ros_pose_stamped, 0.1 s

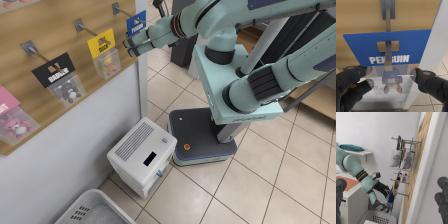R 378 -142 1424, 55 83 -7, 83 -55 8, 152, tips 0 -92 177, 15 90 178, -15 90 178. L 520 59 1198, 56 -56 -62, -70 -71 0, 64, tips 0 43 176, 15 -44 178, -15 -44 178. Camera 540 574 1553, -17 -52 -84, -98 15 11
right_pose: {position: {x: 0.3776, y: -0.1420, z: 1.4237}, orientation: {x: -0.631, y: -0.371, z: -0.614, w: 0.297}}
right_gripper: {position: 0.1523}
right_thumb: {thumb_x: 0.0000, thumb_y: -0.0918, thumb_z: 0.1767}
right_index: {index_x: 0.0152, index_y: 0.0901, index_z: 0.1782}
right_middle: {middle_x: -0.0152, middle_y: 0.0901, middle_z: 0.1782}
left_pose: {position: {x: 0.5203, y: 0.0593, z: 1.1981}, orientation: {x: 0.831, y: -0.342, z: 0.405, w: 0.168}}
left_gripper: {position: 0.0642}
left_thumb: {thumb_x: 0.0000, thumb_y: 0.0431, thumb_z: 0.1762}
left_index: {index_x: 0.0152, index_y: -0.0435, index_z: 0.1781}
left_middle: {middle_x: -0.0152, middle_y: -0.0437, middle_z: 0.1781}

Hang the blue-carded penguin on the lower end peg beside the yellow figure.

right_pose: {position: {x: 0.3773, y: -0.1419, z: 1.4239}, orientation: {x: -0.630, y: -0.371, z: -0.614, w: 0.297}}
left_pose: {position: {x: 0.5210, y: 0.0589, z: 1.1969}, orientation: {x: 0.831, y: -0.341, z: 0.406, w: 0.167}}
left_gripper: {position: 0.0494}
left_thumb: {thumb_x: 0.0000, thumb_y: 0.0226, thumb_z: 0.1717}
left_index: {index_x: 0.0152, index_y: -0.0276, index_z: 0.1759}
left_middle: {middle_x: -0.0152, middle_y: -0.0278, middle_z: 0.1758}
